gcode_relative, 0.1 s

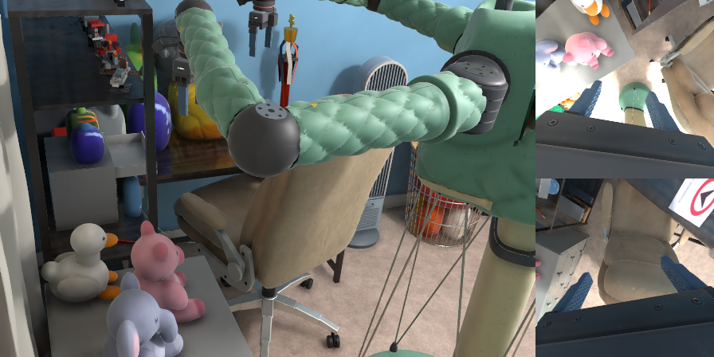R 742 -179 539, 0 0 -100, 0 -100 0, 110. L 692 349 538, 2 1 -100, 2 -100 -1, 71. Camera 49 1486 1074, 31 -82 -49, -92 -39 7

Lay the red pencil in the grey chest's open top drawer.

T1 G91 G1 X0.6 Y0.1 Z-0.3
T2 G91 G1 X8.4 Y-10.7 Z-15.1 A0.5 B-1.4 C1.4 S65.6
